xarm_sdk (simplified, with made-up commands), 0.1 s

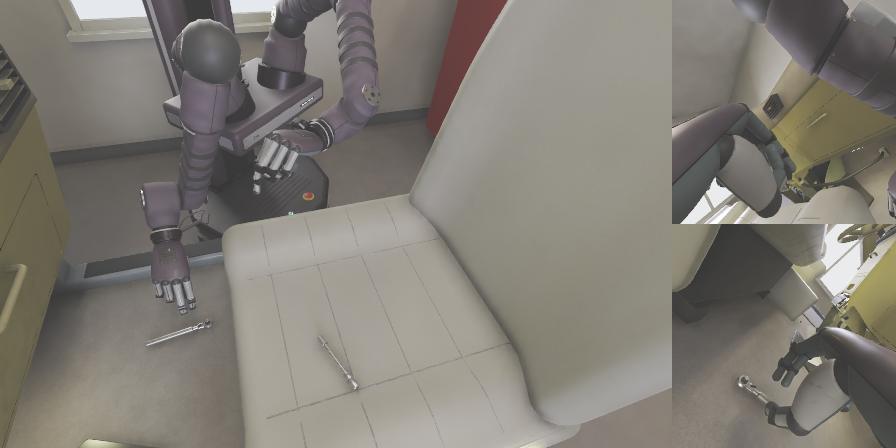R 330 -601 83, 13 -25 -96, 81 -53 25, 27, tips 15 21 139, 24 63 140, 6 63 140, -9 32 70, -23 31 62. L 460 -433 385, -8 -80 -60, 11 59 -80, 0, tips 22 -47 90, 16 -43 140, 6 -35 80, -9 -32 71, -22 -32 63. Camera 827 -776 820, -33 59 -74, 85 53 4
right.set_servo_cartesian([329.6, -601.4, 83.1, 165.6, 8.1, 55.1])
right.set_gripper_position(200)
right.move_thumb(15.2, 20.7, 139.4)
right.move_index(23.6, 62.6, 140.5)
right.move_middle(6.4, 62.6, 140.2)
right.move_ring(-8.7, 32.2, 69.9)
right.move_little(-22.6, 31.3, 62.4)
left.set_servo_cartesian([460.5, -433.2, 385.1, -127.0, 2.5, 172.5])
left.set_gripper_position(0)
left.move_thumb(21.8, -46.5, 89.7)
left.move_index(15.5, -42.8, 140.4)
left.move_middle(6.4, -35.2, 80.1)
left.move_ring(-8.7, -31.8, 70.7)
left.move_little(-22.3, -31.8, 62.6)

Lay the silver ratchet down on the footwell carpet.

right.set_servo_cartesian([326.5, -594.2, 93.2, 163.1, 8.7, 54.7])
right.set_gripper_position(197)
right.move_thumb(15.1, 20.9, 139.4)
right.move_middle(6.3, 62.4, 140.1)
right.move_ring(-8.7, 32.2, 70.2)
right.move_little(-22.6, 31.3, 62.5)
left.set_servo_cartesian([460.6, -433.2, 384.9, -127.0, 2.5, 172.5])
left.move_thumb(21.8, -46.4, 89.6)
left.move_index(15.4, -43.0, 140.4)
left.move_middle(6.4, -34.9, 80.6)
left.move_ring(-8.7, -31.8, 70.6)
left.move_little(-22.3, -31.8, 62.5)
